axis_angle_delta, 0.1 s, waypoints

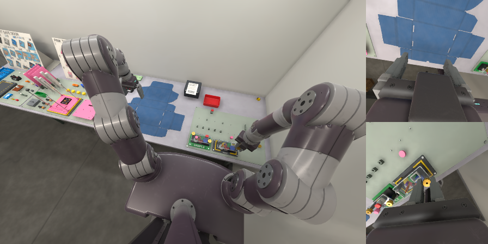R 293 -237 88, -2 1 -100, -47 -88 0, 20. L 417 417 212, 0 0 -100, 0 -100 0, 94. Base. Camera 6 17 753, 48 12 -87, 24 -97 0

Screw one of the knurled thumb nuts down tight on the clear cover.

right position: 0.0 0.0 -0.5; rotation: -0.06 -0.01 -1.00 0.4; gripper: 0.0
left position: 0.0 0.0 0.0; rotation: 0.40 -0.91 -0.11 0.1
base: 0.0 0.0 0.0
